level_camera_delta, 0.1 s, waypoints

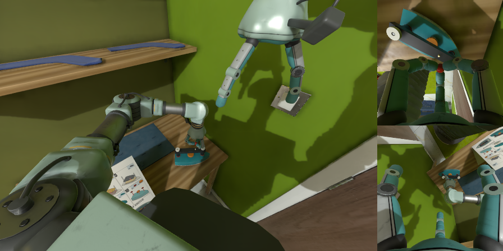R 129 133 251, 0 100 0, -91 0 42, 142, tips 0 -82 147, 71 41 147, -71 41 147. L 41 572 434, 0 100 0, 44 1 90, 11, tips 0 14 132, 12 -6 132, -11 -6 132. Base. Camera 719, 0 70 72, 100 0 0

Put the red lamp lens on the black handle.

R499500501 L500522500501500500489t500497498i496502497m504502497 B500500500
